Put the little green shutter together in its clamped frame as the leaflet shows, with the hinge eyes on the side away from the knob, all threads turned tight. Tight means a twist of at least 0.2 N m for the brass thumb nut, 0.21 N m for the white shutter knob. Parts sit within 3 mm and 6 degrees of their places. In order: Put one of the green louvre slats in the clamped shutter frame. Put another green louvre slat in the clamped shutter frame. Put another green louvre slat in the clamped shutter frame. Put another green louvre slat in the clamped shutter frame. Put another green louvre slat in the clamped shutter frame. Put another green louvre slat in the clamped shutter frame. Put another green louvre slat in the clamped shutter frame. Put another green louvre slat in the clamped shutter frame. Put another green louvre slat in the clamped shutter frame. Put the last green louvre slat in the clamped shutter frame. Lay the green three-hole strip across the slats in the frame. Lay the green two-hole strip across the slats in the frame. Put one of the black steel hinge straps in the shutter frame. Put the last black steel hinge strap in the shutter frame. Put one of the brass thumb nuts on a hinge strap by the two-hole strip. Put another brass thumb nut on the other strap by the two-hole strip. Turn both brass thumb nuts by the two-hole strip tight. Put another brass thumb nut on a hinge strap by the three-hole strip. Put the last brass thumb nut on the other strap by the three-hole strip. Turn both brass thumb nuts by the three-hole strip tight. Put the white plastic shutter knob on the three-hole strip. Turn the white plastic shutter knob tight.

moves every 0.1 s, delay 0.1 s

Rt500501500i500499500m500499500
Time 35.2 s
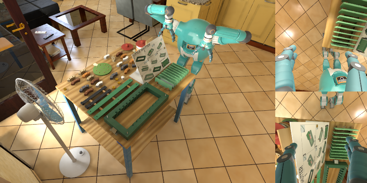C547 R561705605500600501583500444126t500425646i512574647m488574647e525669667 L626710541499600500417500556126t500575645i512426647m488426647e698672550

Rt500509500i500491500m500491500
Rt500512500i500488500m500488500
Rt500511500i500489500m500489500
Rt500508499i500490499m500490499
Rt500506500i500489500m500489500
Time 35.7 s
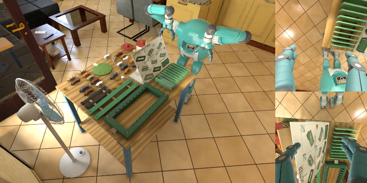C547 R561705605500600501583500444109t500436646i512562647m488562647e525669667 L626710541499600500417500556126t500575645i512426647m488426647e698672550

Rt500506500i500489500m500489500
Rt500506500i500488500m500488500
Rt500507500i500489500m500489500
Rt500508500i500489500m500489500
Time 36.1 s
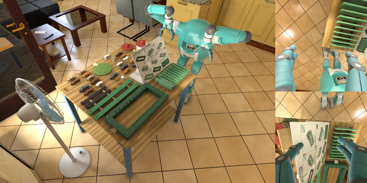C547 R561705605500600501583500444088t500444646i512549647m488549647e525669667 L626710541499600500417500556126t500575645i512426647m488426647e698672550

Rt500508500i500488500m500488500 B502502504
Rt500509500i500488500m500488500 B504507511
Rt500509500i500488500m500488500 B507513521
Rt500509500i500488500m500488500 B511518529
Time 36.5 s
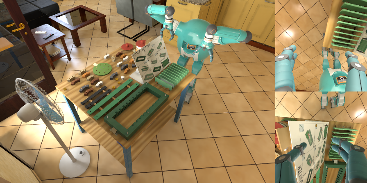C547 R562705603500600500584500445065t500453646i512535647m488535647e526669664 L628710540499600499416500555126t500575645i512426647m488426647e701672550

Rt500511500i500487500m500487500 B514523537
Rt500512500i500487500m500487500 B516527544
Rt500512500i500494500m500494500 B518530550
Rt500513500i500494500m500494500 B519533554
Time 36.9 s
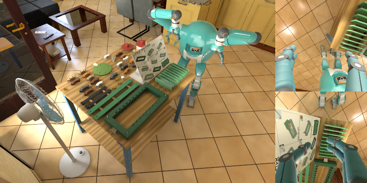C547 R575705584500600501589500455038t500466646i512521647m488521647e532669640 L647710528499600499411500545126t500575645i512426647m488426647e718672546

Rt500513500 B520536557
Rt500503499i500496499m500496499 B521537560
Rt500511495i500490496m500490496 B522537561
Rt500503499i500498499m500498499 B521537561
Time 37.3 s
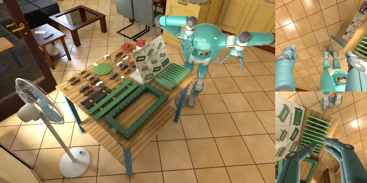C547 R599705556500600501596500471019t500480646i512515647m488515647e547669605 L680710514499600499404500529126t500575645i512426647m488426647e747672544

Rt500511497i500494498m500494498 B520536559
Rt500516494i500490496m500490496 B519534555
Rt500517493i500488495m500488495 B518532551
Rt500493504i500507503m500507503 B517528545
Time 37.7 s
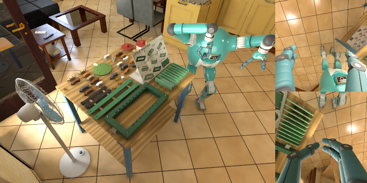C547 R629705533500600501599500488000t500491642i512508644m488508644e569669571 L716710506499600499401499512126t500575645i512426647m488426647e776672547

Ri500511504m500511504 B514523539
Rt500489505 B511519531
B508514523
B506509515
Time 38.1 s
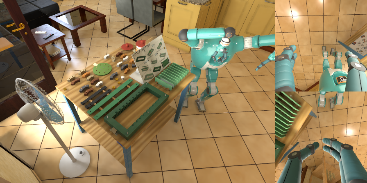C547 R651705520500600501600500500011t500485645i512513646m488513646e587669551 L741710504499600499400499500126t500575645i512426647m488426647e796672552

hold
hold
hold
hold
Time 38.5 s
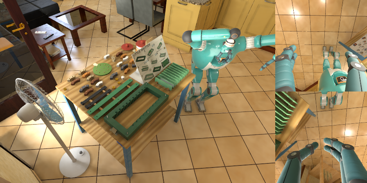C547 R656705518500600501600500503014t500484645i512515646m488515646e592669547 L747710504499600499400499497126t500575645i512426647m488426647e800672553

hold
hold
hold
hold
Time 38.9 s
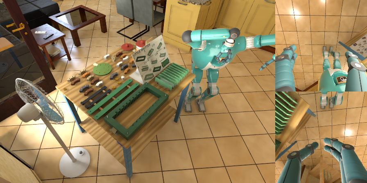C547 R656705518500600501600500503014t500484645i512515646m488515646e591669547 L746710504500600499400500497126t500575645i512426647m488426647e800672553

B501500499
B503502496
B506504491
B510507487
B513509482
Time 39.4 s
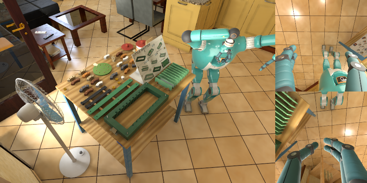C547 R655705517500600501600500502014t500484645i512515646m488515646e591669547 L745710502500600499400500498126t500575645i512426647m488426647e800672551

B516511478
B520513473
B523515469
B526516465
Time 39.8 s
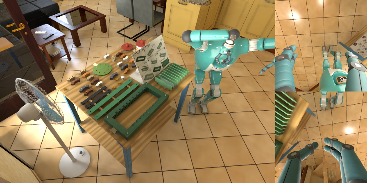C547 R653705513500600501600500495014t500484645i512515646m488515646e591669547 L742710492500600499400500505126t500575645i512426647m488426647e800672537

B529518461
B533520457
B536522453
B538524449
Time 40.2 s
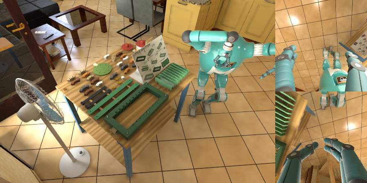C547 R649705506500600500599500484014t500484645i512515646m488515646e591669547 L735710475500600499401500517126t500575645i512426647m488426647e797672512

B540525446
B543526443
B546527440
B548529436
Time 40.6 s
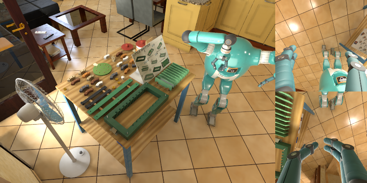C547 R642705497500600500595500468014t500484645i512515646m488515646e591669547 L721710452499600499405500532126t500575645i512426647m488426647e788672479

B550530433
B552531431
B554532429
B556533427
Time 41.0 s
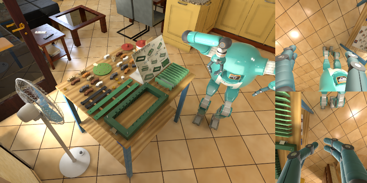C547 R630705488500600500586500450014t500484645i512515646m488515646e591669547 L699710428499600500414500551126t500575645i512426647m488426647e771672441

B558533425
B559534423
B559534421
B560535420
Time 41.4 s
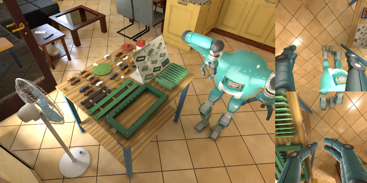C547 R616705480500600501573500431014t500484645i512515646m488515646e591669546 L669710406499600500427500569126t500575645i512426647m488426647e742672403

B561535420
B562536420
B562536419
B562536418
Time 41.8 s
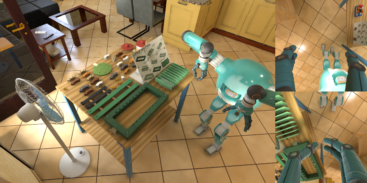C547 R598705476500600500554500416014t500484645i512515646m488515646e590669547 L633710391499600500446500584126t500575645i512426647m488426647e702672371

B562536418
B562535419
B561535420
B560535421
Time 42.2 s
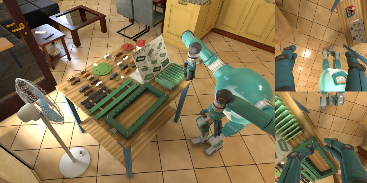C547 R580705476500600500531500405014t500484645i512515646m488515646e590669547 L593710386499600500469499595126t500575645i512426647m488426647e655672349

B559535422
B558534424
B557533425
B556533426
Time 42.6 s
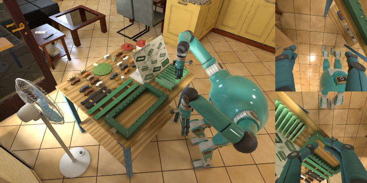C547 R564705480501600500508500400014t500484645i512515646m488515646e590669547 L554710389499600500492499600126t500575645i512426647m488426647e606672339

B554532429
B552531432
B550530434
B548528436
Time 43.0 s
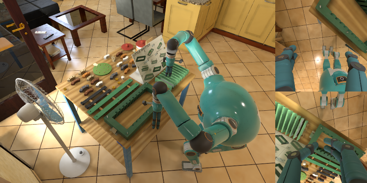C547 R550705488501600500486500401014t500484645i512515646m488515646e589669547 L521710401500600501514500599126t500575645i512426647m488426647e560672340

B545527439
B543526443
B540525447
B538523450
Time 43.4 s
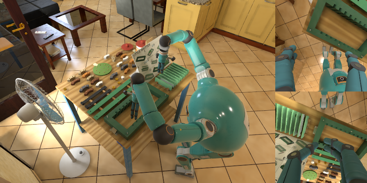C547 R539705497501600500468500405014t500484645i512515646m488515646e589669547 L495710417500600501532500595126t500575645i512426647m488426647e523672350

B535522453
B532520457
B529518461
B526516465
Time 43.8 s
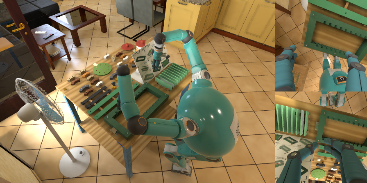C547 R532705505501600500455500411014t500484645i512515646m488515646e589669547 L477710432500600501545500589126t500575645i512426647m488426647e495672361

B522515470
B519513474
B516510478
B513508482
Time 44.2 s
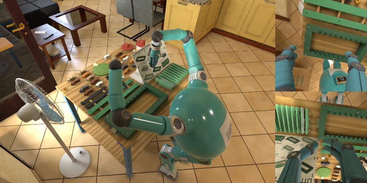C547 R528705510501600500447500415014t500484645i512515646m488515646e589669547 L466710443500600501553500585126t500575645i512426647m488426647e477672371

B509506487
B506504492
hold
hold
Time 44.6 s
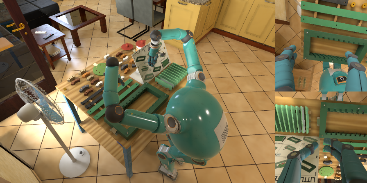C547 R527705513501600500443500418014t500484645i512515646m488515646e589669548 L462710449500600501557500582126t500575645i512426647m488426647e470672376

hold
R505507502 L500500497500496500500
R511517505500501500500 L499501493500492499500
R519529508500503500500 L498502489500487499500
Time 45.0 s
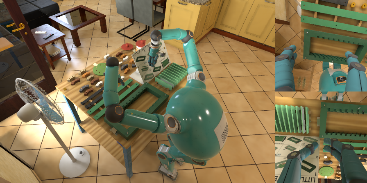C547 R528706513501600500443500418014t500484645i512515646m488515646e590669548 L462710448500600501555500583126t500575645i512426647m488426647e470672376

R525537511500504500500 L498503486500483499500
R528542512500503500500 L498503484500481499500
R529543512500503501500e536520511 L498503483500481498500
R529544512500503500500 L498503483500481498500
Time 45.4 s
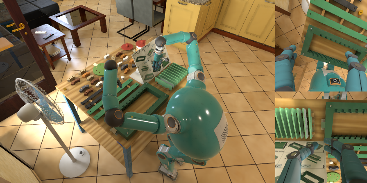C547 R538721517500600500439500420014t500484645i512515646m488515646e601677554 L461711442501600501534498594126t500575645i512426647m488426647e470673370

R529543512500504500500 L498503483500480498500
R526542512 L498503484500480498500e500509485
R522541510500503500500 L498503484500481498500
R514538506 L498503483499481499500
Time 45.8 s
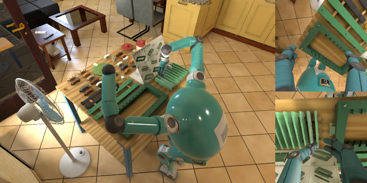C547 R550740523500600500436500423014t500484645i512515646m488515646e616687557 L461712435504600503505497600126t500575645i512426647m488426647e471676363

R506533503 L498503483499481499500
R502525501 L498503483500480498500
R501517500 L498503483500480498500
R500508500 L498503483500481498500
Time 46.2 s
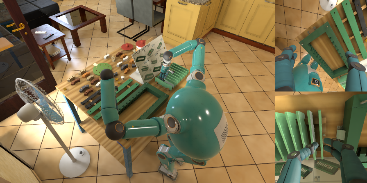C547 R554755524500600500434500425014t500484645i512515646m488515646e621691558 L460714428505600504475498597126t500575645i512426647m488426647e472679356

R500502500 L498503484500481499500
L498503484500481499500
L498503484500481498500
L498503483500481498500e502512487
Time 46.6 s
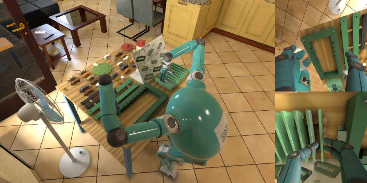C547 R554757524500600500434500425014t500484645i512515646m488515646e620692558 L459715421506600506448498586126t500575645i512426647m488426647e474682349

L498503484500481498500
L498503487499485499500
L499502492499490500500
L500501496500495500500
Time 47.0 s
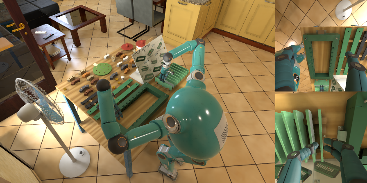C547 R554757524500600500434500425014t500484645i512515646m488515646e620692558 L458716414507599507427500569126t500575645i512426647m488426647e476687344

L500500499
hold
hold
hold
R500503500
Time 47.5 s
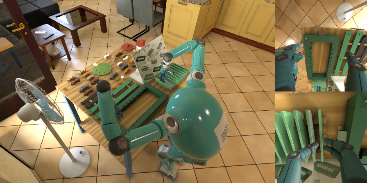C547 R554757524500600500434500425014t500484645i512515646m488515646e620692558 L458716413507599508424500565126t500575645i512426647m488426647e476687343

R500507500
R500511499
R500513499
R500512500
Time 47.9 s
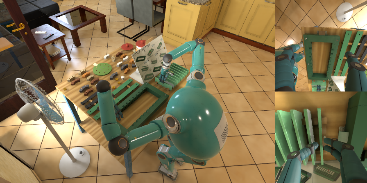C547 R554760524500600500434500424014t500484645i512515646m488515646e620692559 L458716413507599508424500566126t500575645i512426647m488426647e476687343

R500508500t500504500i500497500m500497500
Rt500505500i500496500m500496500
R500501500500499500500t500505500i500496500m500496500
Rt500505500i500496500m500496500
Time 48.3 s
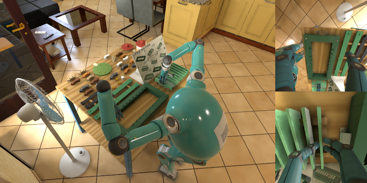C547 R555763524500600500435500424008t500488645i512512646m488512646e619693559 L458716413507599508424500566126t500575645i512426647m488426647e476687343

Rt500501500i500495500m500495500
Rt500505498i500497499m500497499
Rt500515492i500489495m500490495
Rt500525486i500483491m500483491
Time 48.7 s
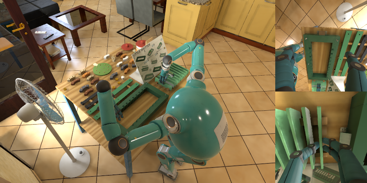C547 R554763524500600500435500424005t500489646i512510647m488510647e619693559 L458716413507599508424500566126t500575645i512426647m488426647e476687343

Rt500526484i500481490m500481490
R500499500i500481490
R500493500t500525485
R500485499i500480490m500481490
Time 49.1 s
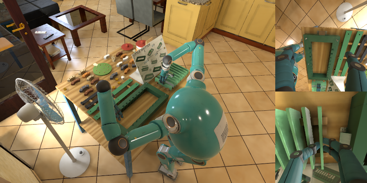C547 R554763524500600500435500424002t500491644i512510646m488509646e619693559 L458716413507599508424500566126t500575645i512426647m488426647e476687343

R497473496t500524486
R493464492499501501500e494487496
R485468482497501503500
R477479472495500505500
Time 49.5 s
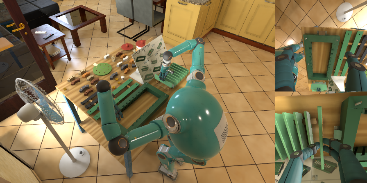C547 R552751521499600499434498425002t500491644i512510646m488509646e619690558 L458716413507599508424500566126t500575645i512426647m488426647e476687343

R470491465492500507500
R466498460490500509500
R465502459490500509500e467491498
R464503459490500510500
